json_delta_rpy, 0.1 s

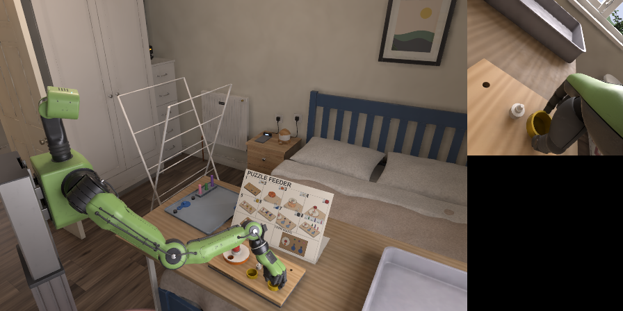R 530 -583 46, -5 1 -100, 19 -98 -2, 24, tips 15 20 124, 15 73 125, 7 45 63, -10 43 56. Base. Camera -125 -1170 995, 57 70 -44, 77 -64 -2

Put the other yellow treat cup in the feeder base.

{"arm": {"position": {"x": -0.1, "y": 0.1, "z": -1.1}, "rotation": {"roll": 0.1, "pitch": 0.0, "yaw": 0.3}, "grip": 0.10, "thumb": {"thumb_x": -0.2, "thumb_y": -4.4, "thumb_z": 1.0}, "index": {"index_x": -0.2, "index_y": 4.4, "index_z": 1.0}}}
